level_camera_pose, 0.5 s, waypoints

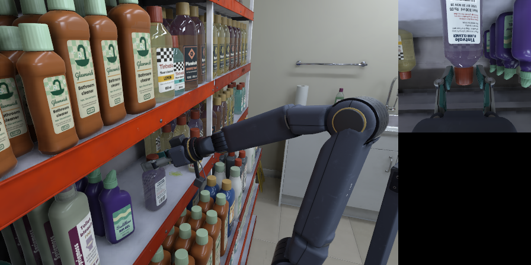R -140 325 644, -86 40 31, -34 0 -94, 50. Camera 474, 0 34 94, 100 1 0
R465581411414540531466500406050

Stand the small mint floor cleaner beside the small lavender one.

R488567405414539531466499406055
